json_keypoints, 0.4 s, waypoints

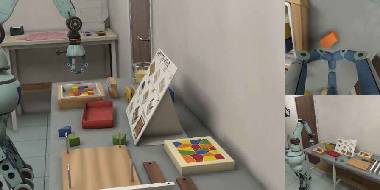R 373 30 83, -1 1 -100, 36 93 0, 0, tips 0 -8 133, 6 3 134, -7 3 134. Base. Camera 185 -2310 586, 21 94 -26, 97 -23 -3
{"arm": {"points": [374.2, 29.5, 203.2, 369.8, 21.0, 83.1, 377.1, 39.7, 83.2], "thumb": [0.0, -8.0, 133.2], "index": [6.4, 3.5, 134.0], "middle": [-6.8, 3.0, 133.9]}, "base": [0.0, 0.0, 0.000]}

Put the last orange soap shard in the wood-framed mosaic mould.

{"arm": {"points": [374.1, 29.8, 203.0, 365.3, 8.8, 83.0, 381.9, 52.0, 83.1], "thumb": [0.0, -28.0, 146.2], "index": [28.4, 16.4, 149.1], "middle": [-27.8, 16.0, 148.9]}, "base": [-0.2, -0.2, 0.000]}
